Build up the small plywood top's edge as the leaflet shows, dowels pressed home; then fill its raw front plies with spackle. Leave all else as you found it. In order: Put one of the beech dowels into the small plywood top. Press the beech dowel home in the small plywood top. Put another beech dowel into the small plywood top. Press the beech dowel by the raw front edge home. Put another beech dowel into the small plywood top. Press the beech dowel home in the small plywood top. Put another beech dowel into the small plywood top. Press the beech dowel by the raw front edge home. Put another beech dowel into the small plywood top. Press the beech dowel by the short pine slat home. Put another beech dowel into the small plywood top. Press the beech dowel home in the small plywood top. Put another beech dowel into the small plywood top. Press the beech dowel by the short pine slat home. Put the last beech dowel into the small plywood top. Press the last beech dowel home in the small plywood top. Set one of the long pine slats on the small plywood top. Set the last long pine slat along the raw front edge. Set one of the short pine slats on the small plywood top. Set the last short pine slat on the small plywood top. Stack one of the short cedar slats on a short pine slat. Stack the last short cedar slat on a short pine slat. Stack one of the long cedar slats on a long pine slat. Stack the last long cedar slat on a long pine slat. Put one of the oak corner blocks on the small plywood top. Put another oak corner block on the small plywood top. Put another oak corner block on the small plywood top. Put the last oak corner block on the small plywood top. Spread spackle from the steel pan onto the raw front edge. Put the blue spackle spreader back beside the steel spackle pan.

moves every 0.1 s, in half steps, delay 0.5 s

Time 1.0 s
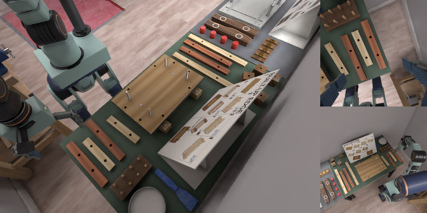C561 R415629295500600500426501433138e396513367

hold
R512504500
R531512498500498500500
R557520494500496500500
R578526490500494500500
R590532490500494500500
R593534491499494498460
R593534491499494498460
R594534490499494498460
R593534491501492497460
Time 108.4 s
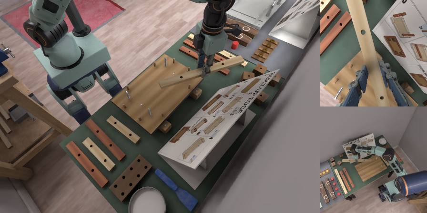C561 R532633367500600500538500408031e449537369

R443532460500468500500
R464538475500478500500
R487542489501490502500
R499530498
hold
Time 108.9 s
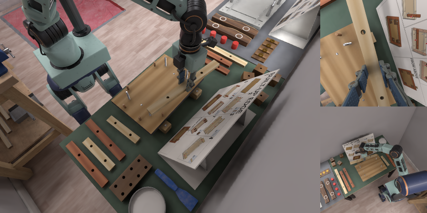C561 R514637353500600500568500426031e437530361

hold
hold
R500504500
R500508500
R500510500
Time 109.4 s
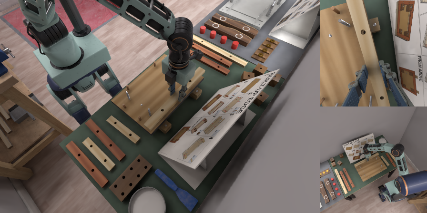C561 R508646348499600501577501436031e434530356

R500510500
R500510500
R500510500
hold
R498502501
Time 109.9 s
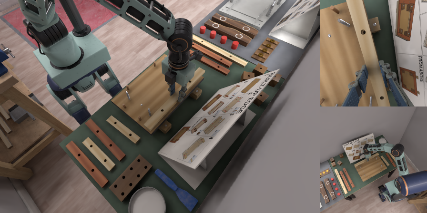C561 R508647348499600501577501436031e434530356

hold
R498500501500500500500
R500502500
R500510500
R500518500
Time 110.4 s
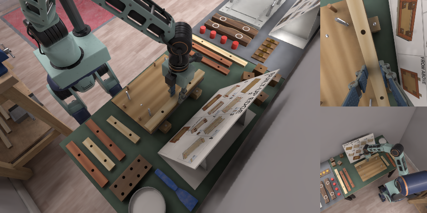C561 R508650348500600501577501436031e435531356

R500522500
R500520500
R500516500
R500512500
hold
hold
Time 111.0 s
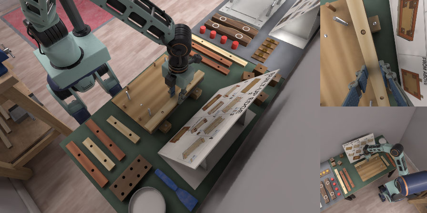C561 R508652348500600500577501436031e436532355

R500500500
hold
hold
hold
R500500500500500500513
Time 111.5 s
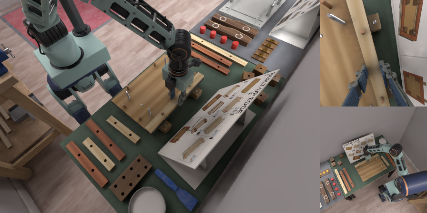C561 R508655348499600500577501436031e437533355

hold
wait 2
R500494500
R500480500502500499500
R502460499
R506436494
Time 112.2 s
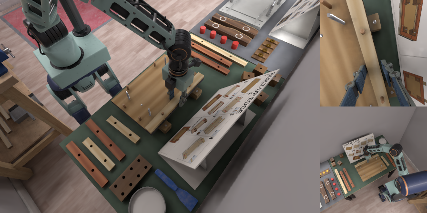C561 R508655348499600500576501436044e437533355

R512422488
R524420481500500500500
R531434474
R529454475
R522474482
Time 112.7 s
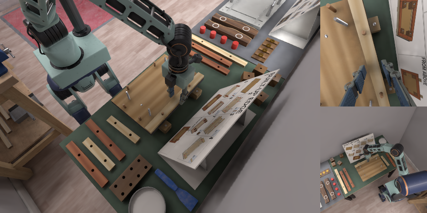C561 R508649348500600501577501436044e435532355

R511488491
hold
hold
hold
B500502500
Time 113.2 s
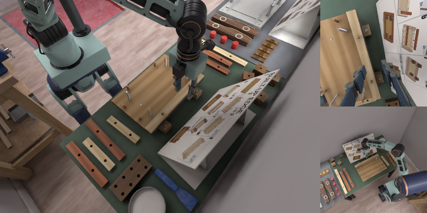C561 R515631343500600501577501436044e433530356

B500505501
B499509502
B499512503
B499516504
B499520505
B499524506
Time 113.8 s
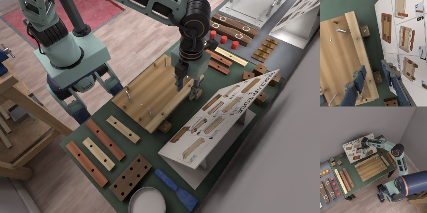C561 R516631342500600501577501436044e434530356

B498527507
B498529507
B498532507
B498534508
B498536509
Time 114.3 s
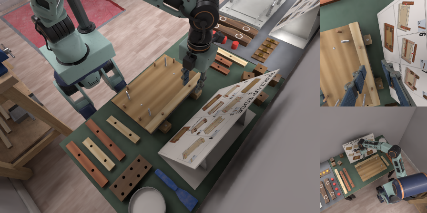C561 R523631350500600501578501437044e440530362

B498536509
B497537509
B497538509
B497539509
B498538509
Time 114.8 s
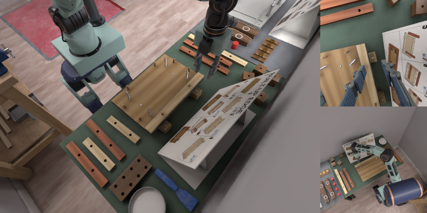C561 R536631367500600501579501439044e452530375

B498537509
B498536509
B498535509
B498533508
B498530507
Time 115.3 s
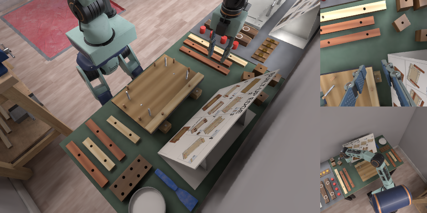C561 R551631387500600501581501442044e467530393

B498528506
B498525506
B498522506
B499518505
B499514503
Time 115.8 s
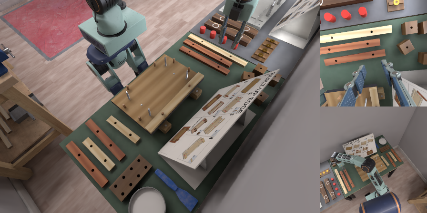C561 R565631406500600501583501445044e481530409

B500510502
B500507502
hold
hold
hold
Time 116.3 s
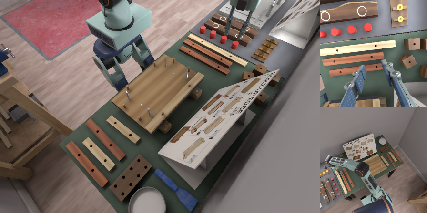C561 R573631419500600501584501446044e490530421

hold
hold
R498504504500508500500
R495508508500518500500
R493512511500528500500
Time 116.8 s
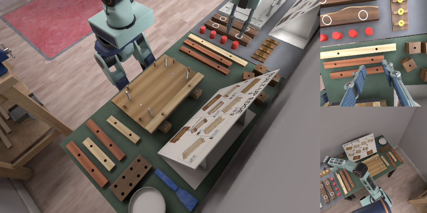C561 R574631421500600501585501447044e492530424

R492514514500534500500
R490516515500536500500
R490518515500536500493
R490516515500538500500
R490516515500538500500
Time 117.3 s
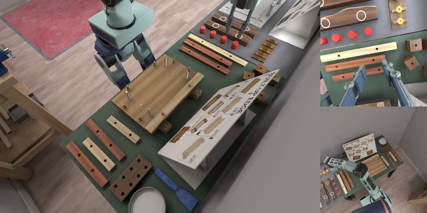C561 R574632422500600501579501439044e492530424

R490516515500536500500
R490518515500536500500
R490518515501536502500
R492516514500536500500
R490518515498536501500
